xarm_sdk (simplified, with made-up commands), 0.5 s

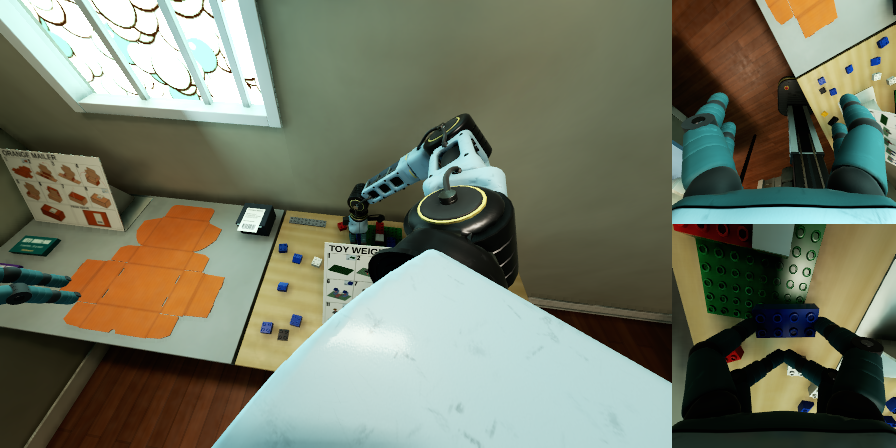R 323 -472 836, -2 1 -100, -66 75 2, 56, tips 18 -34 130, 19 38 131, -19 5 124, -19 -5 124. L 457 152 1267, 0 0 -100, 0 -100 0, 112, tips 19 66 131, 19 -66 131, -19 -66 131, -19 66 131. Base. Head -52 54. Camera 98 -59 1564, 36 -46 -81, -79 -62 0
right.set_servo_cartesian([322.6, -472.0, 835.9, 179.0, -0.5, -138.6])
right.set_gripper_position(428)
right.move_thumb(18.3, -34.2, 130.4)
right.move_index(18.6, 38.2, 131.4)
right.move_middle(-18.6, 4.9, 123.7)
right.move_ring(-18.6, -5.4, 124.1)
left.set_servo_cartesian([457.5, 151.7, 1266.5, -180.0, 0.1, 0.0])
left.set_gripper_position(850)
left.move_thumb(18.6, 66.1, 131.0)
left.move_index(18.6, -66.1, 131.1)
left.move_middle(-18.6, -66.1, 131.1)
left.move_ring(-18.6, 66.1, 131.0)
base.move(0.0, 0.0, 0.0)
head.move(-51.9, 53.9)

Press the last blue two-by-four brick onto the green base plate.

right.set_servo_cartesian([305.8, -495.8, 819.8, 179.4, -0.5, -149.1])
right.set_gripper_position(316)
right.move_thumb(18.4, 1.4, 118.4)
right.move_index(18.6, -16.8, 105.4)
right.move_middle(-18.6, -13.3, 111.5)
right.move_ring(-18.6, 13.1, 111.8)
left.set_servo_cartesian([458.0, 151.9, 1266.3, -180.0, 0.1, 0.0])
head.move(-51.8, 53.9)
